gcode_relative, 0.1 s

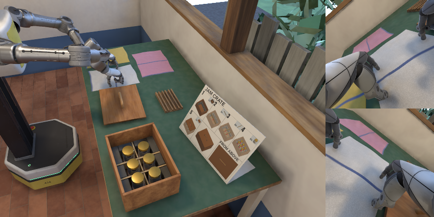R 647 -84 16, 0 3 -100, 100 1 0, 45, tips 12 9 134, 16 93 135, 6 47 80, -10 43 71. L 644 111 16, 0 -3 -100, -100 -1 0, 46, tips 12 -8 134, 16 -94 136, 6 -47 80, -11 -44 71. Base. Camera 503 -1464 1046, 25 69 -68, 95 -32 2

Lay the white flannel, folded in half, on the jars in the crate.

T1 G91 G1 X-0.1 Y0.2 Z-1.4 A0.0 B0.0 C0.0 S45.5
T2 G91 G1 X-0.3 Y-0.4 Z-1.3 A0.0 B0.0 C0.0 S44.8
T2 M100 (thumb) 0.3 -3.2 -0.2
T2 M100 (index) 0.9 1.5 0.1
